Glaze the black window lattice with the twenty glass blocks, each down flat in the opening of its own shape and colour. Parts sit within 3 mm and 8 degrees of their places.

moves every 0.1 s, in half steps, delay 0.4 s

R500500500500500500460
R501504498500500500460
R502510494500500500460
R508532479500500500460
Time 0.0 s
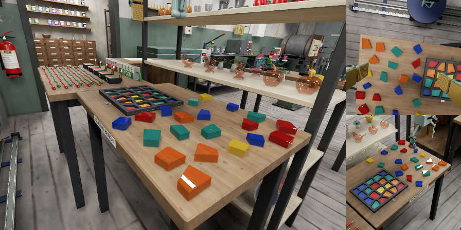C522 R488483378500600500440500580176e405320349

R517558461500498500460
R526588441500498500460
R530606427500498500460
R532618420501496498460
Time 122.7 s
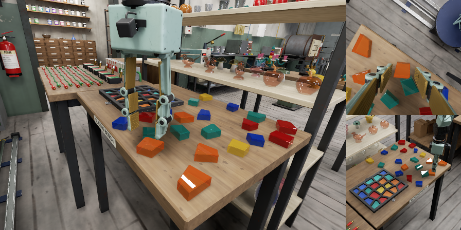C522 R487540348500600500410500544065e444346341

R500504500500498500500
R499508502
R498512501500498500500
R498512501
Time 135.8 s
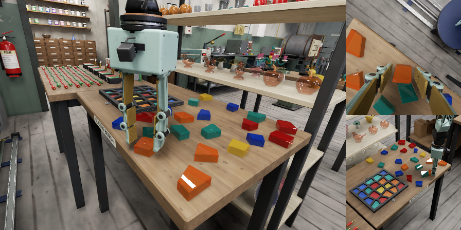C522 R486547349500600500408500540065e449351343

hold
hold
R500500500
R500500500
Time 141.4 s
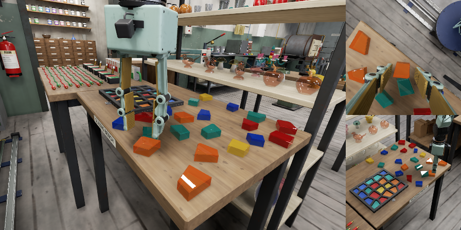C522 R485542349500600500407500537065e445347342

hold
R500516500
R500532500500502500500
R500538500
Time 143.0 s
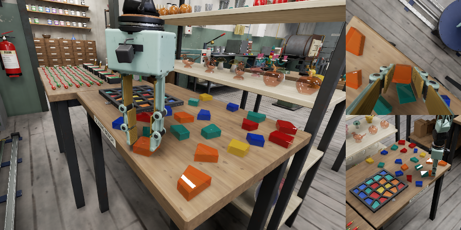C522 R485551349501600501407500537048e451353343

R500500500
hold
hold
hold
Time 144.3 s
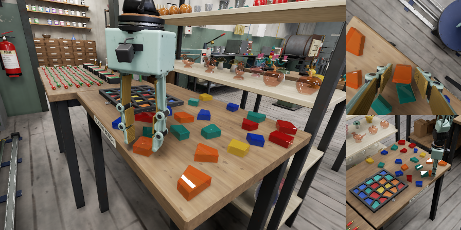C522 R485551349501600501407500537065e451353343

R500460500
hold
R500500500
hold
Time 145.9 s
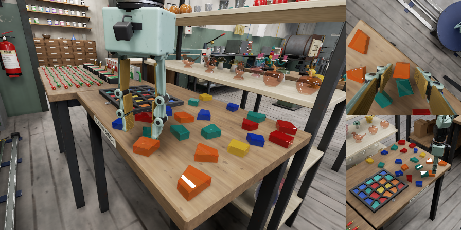C522 R484543349500600501407500536065e445347343

R500538500
R500530500500500500495
R500520500
R500512500
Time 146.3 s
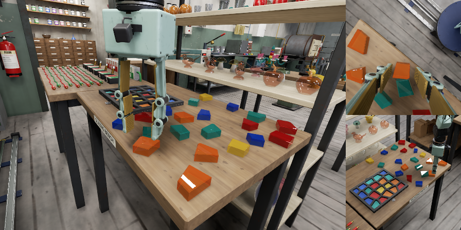C522 R484546349500600501407500536065e447349343

hold
R500500500
hold
R500500500500500500485
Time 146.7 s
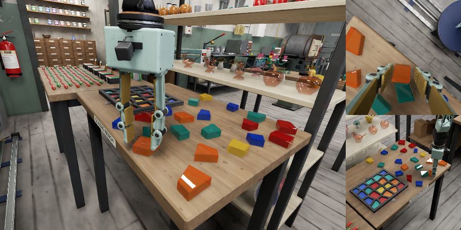C522 R484551349500600501407500536060e451353343

hold
hold
hold
hold
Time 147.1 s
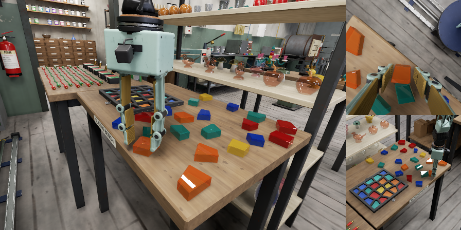C522 R484551349501600501407500536052e451353343

hold
R500500500
hold
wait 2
R500500500
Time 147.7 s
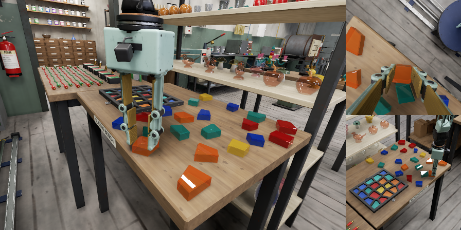C522 R484550349501600501407500536046e451353343

hold
hold
hold
R500500500500500500520
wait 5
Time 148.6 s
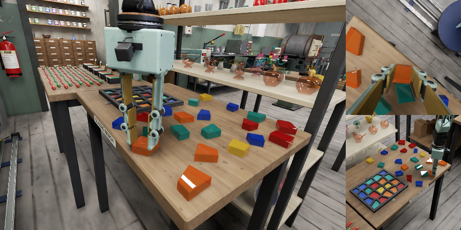C522 R484550349500600501407500536051e450353343

R500496500
R500482500
R498466499
R498452499
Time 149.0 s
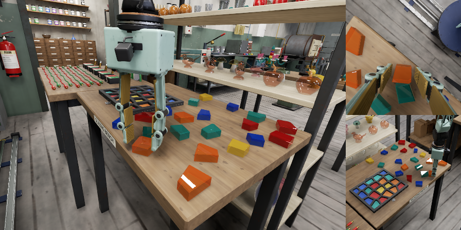C522 R484550349500600501407500536065e451353343

R500452500
R500468500
hold
hold
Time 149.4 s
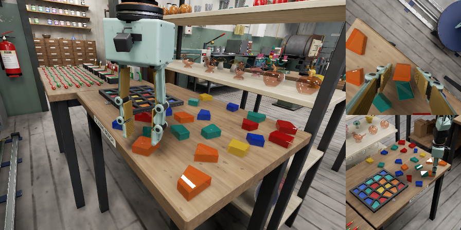C522 R484542349501600501407500536065e446348343

hold
R500504500
R499506502
R498508501500498500500
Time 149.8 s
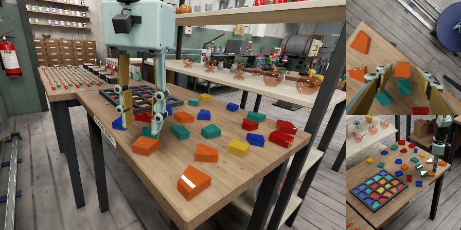C522 R484540349500600501407500536065e443345342

R498510501
R498510499
R500510500
hold
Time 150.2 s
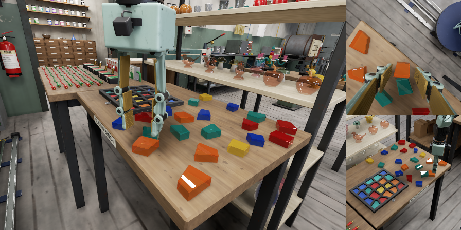C522 R484541349500600501406500535065e443346342

hold
hold
R498516499
R500532500
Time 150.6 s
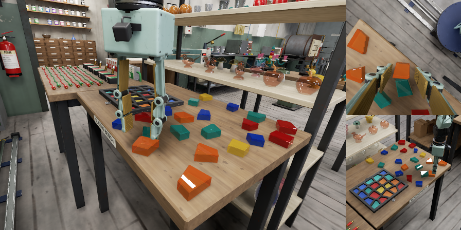C522 R484543350500600501406500535065e445347343

R500538500
R500530500498500499495
R500518500
R499512502
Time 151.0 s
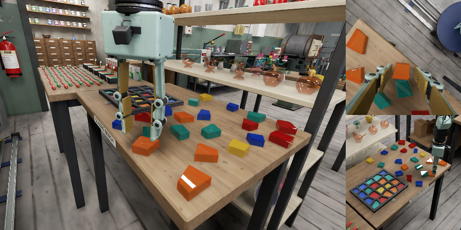C522 R484546349500600501406500535065e447349343

hold
hold
hold
R500500500500500500485
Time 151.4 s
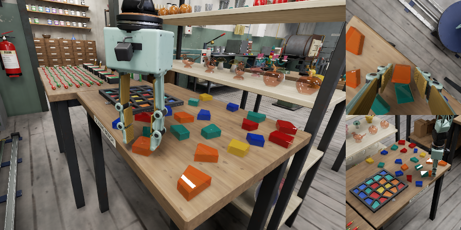C522 R484551350500600500406500535060e451353344

hold
hold
hold
R500504500
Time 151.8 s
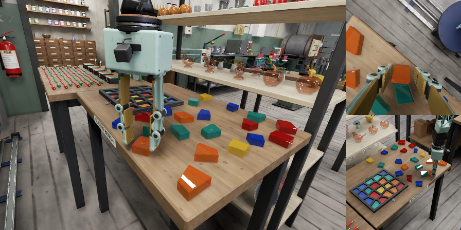C522 R484551350501600500406501535052e451353344

hold
hold
R500500500
hold
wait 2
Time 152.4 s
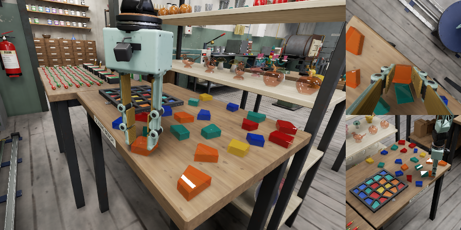C522 R484551350501600500406501535047e450353344

R500500500
hold
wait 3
R500500500500500500520
hold
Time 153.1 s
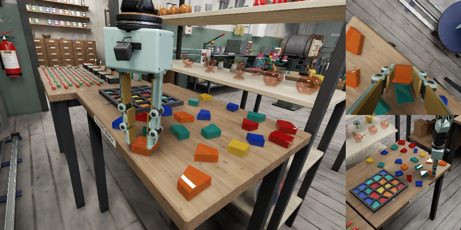C522 R484550350500600500406500535045e450353344

hold
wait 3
R500492500
R500476500
R500458500
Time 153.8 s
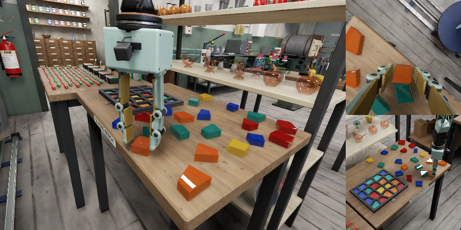C522 R484550350500600500406500535065e450353344

R500448500
R500456500
R500480500
R500498500
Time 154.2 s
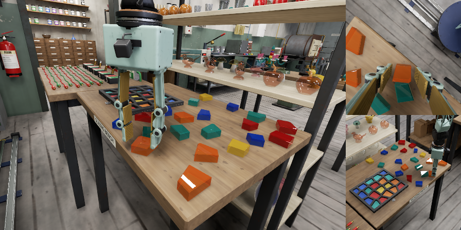C522 R484547350501600500406501535065e447349343

hold
hold
R501502504500502500503
R502506509500506500503
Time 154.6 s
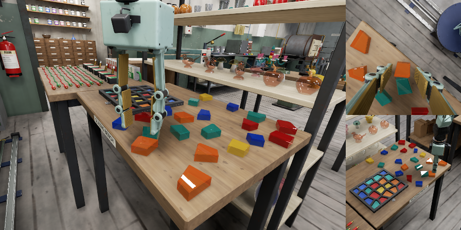C522 R484540350501600500406501535065e442345343

R500510515500512500503
R501510519500516500500
R502510517500512500500
R502508509502508501500
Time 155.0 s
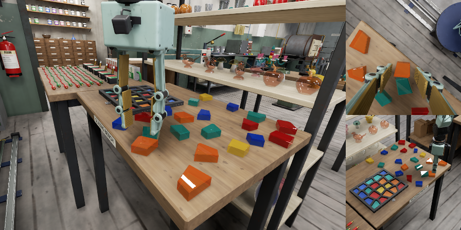C522 R484540350500600500407500537066e443345343

hold
hold
R500500500
hold
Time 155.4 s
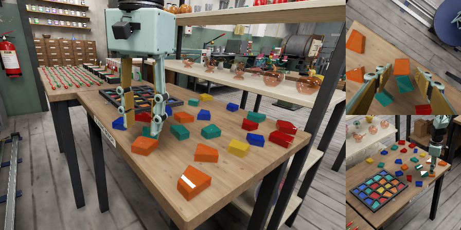C522 R484543354500600500411500546068e444347346

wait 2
R500516500
R500532500500502500500
R500538500
R500530500500500500495
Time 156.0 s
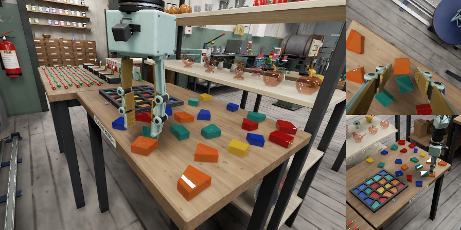C522 R484543353500600501411500546068e444347346

R500518500
R500512500
hold
hold
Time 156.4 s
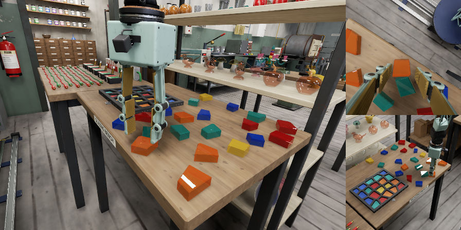C522 R484549353500600501411500547068e449352346

R500500500
R500500500500500500485
hold
hold
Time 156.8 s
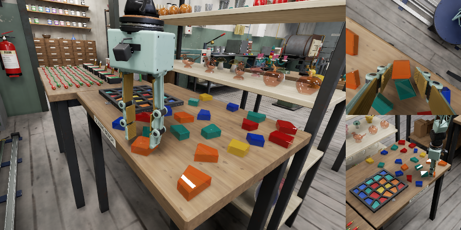C522 R484551353500600501411500546063e451353347

hold
hold
hold
hold
hold
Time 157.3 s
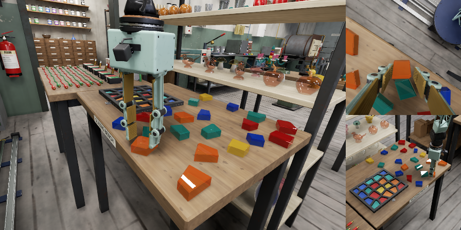C522 R484550353500600500411500546051e450353347

R500500500
hold
hold
hold
R500500500
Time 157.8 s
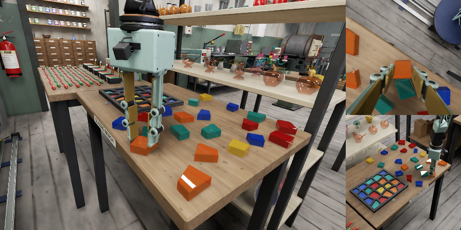C522 R484550353500600501411500546049e450353346

hold
hold
hold
R500500500500500500519
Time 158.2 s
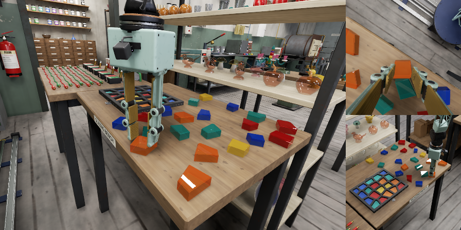C522 R484550353500600500411500546048e450353347

hold
hold
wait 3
R500496500
R500482500
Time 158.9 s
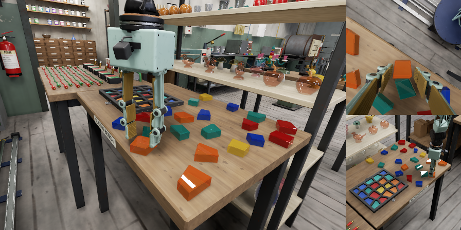C522 R484550353500600500411500546067e450353347

R499466502
R498452501
R500452500
R501470498
R500492500
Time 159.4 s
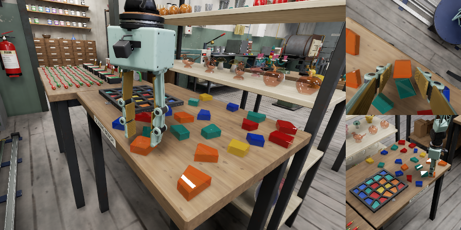C522 R484548353500600500411500546067e447350346

R500502500
hold
hold
R499502502
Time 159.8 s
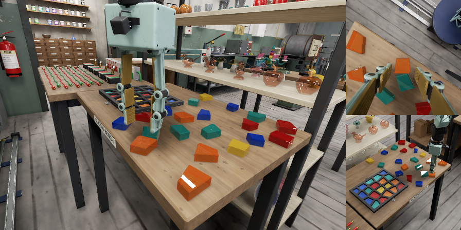C522 R484540353500600501411500546067e442345345

R499506504
R499510504
R499510504500502500500
R499510504
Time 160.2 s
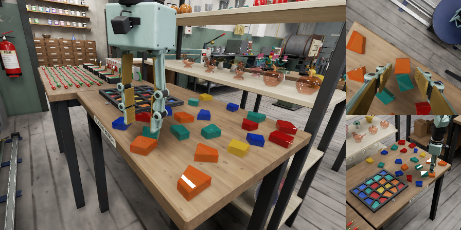C522 R484540354500600500411500546067e442345345

R499508504
hold
hold
R500504500
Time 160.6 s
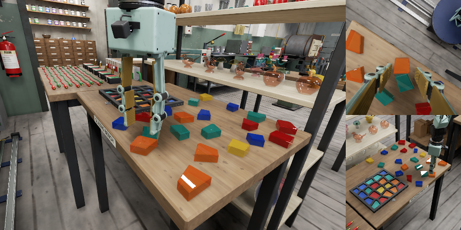C522 R483542355500600500412500547067e444347346

R500518500
R501530498
R501534498
R500530500501500498496
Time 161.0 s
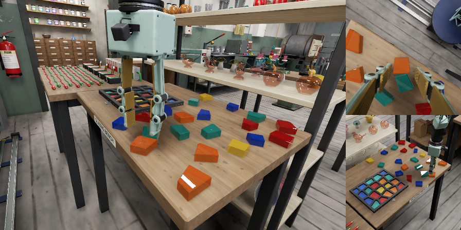C522 R483543355500600500412500547067e444347347

R500520500
R500512500
R500504500
hold
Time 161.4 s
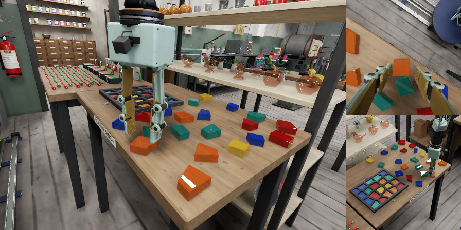C522 R483549354500600501412500547067e449352347

hold
hold
R500500500500500500485
hold
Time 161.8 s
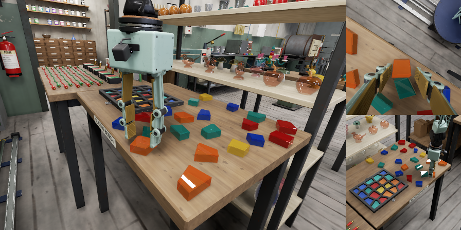C522 R483551355500600501412500547067e450353348

hold
hold
hold
hold
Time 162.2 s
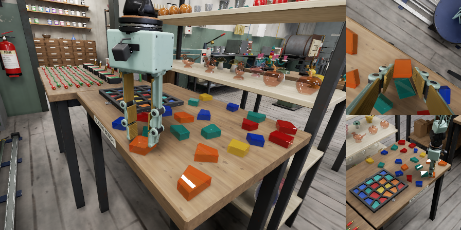C522 R484550354501600501412500547051e450353347

hold
R500500500
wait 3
R500500500
hold
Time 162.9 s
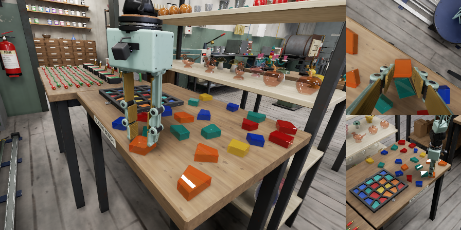C522 R484550354501600501412500547049e450353347

hold
hold
hold
R500500500500500500520
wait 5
R500492500
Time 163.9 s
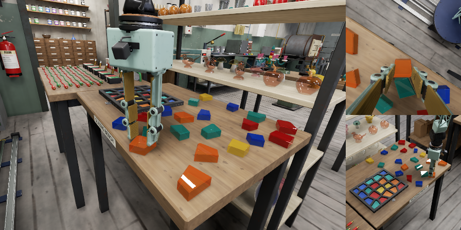C522 R484550354500600501412500547065e450353347

R500476500
R500458500
R500448500
R498458499
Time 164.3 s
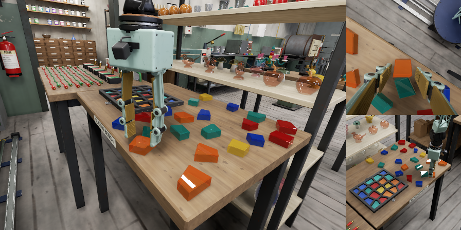C522 R484550354500600501412500547068e449352347

R498480499
hold
hold
hold
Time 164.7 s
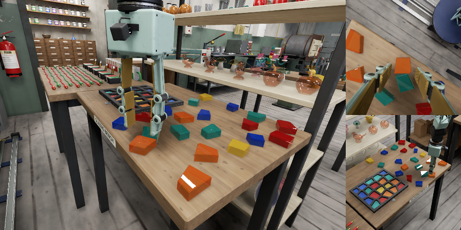C522 R483540354501600501412501547068e442345346

R501502502
R501504502
R499508504500502500500
R499512504
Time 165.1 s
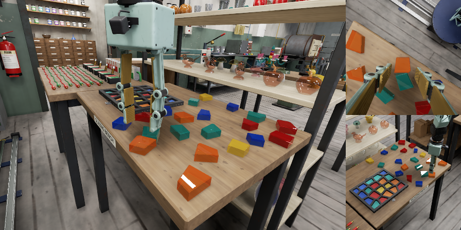C522 R483540354501600501412500547068e442345346

R499512504500502500500
R499508504
R498504501
hold
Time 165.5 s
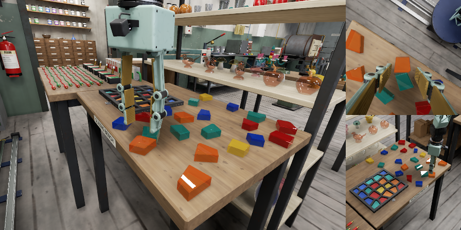C522 R483541355500600501412500548068e443346347

hold
hold
R500516500
R500532500
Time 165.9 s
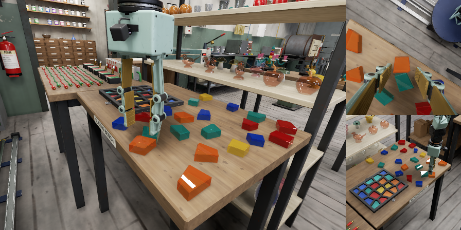C522 R483543355500600501412500548068e444347347

R502538501
R500530500500500500495
R500518500
R500512500
R500504500
